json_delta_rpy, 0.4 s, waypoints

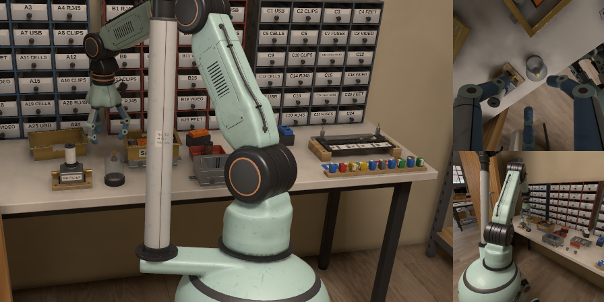R 327 410 152, -1 1 -100, -82 -58 0, 69, tips 0 -42 147, 37 21 147, -37 21 147. Base. Camera -1046 99 740, 91 -2 -41, 0 -100 6

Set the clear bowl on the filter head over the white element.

{"arm": {"position": {"x": 2.4, "y": -23.1, "z": -28.9}, "rotation": {"roll": -0.5, "pitch": -0.5, "yaw": 0.7}, "thumb": {"thumb_x": 0.0, "thumb_y": -0.5, "thumb_z": -0.5}, "index": {"index_x": 0.9, "index_y": 0.5, "index_z": -0.4}, "middle": {"middle_x": -0.3, "middle_y": 0.3, "middle_z": 0.0}}, "base": {"forward": -0.1, "left": -0.1, "turn_left": 0.0}}
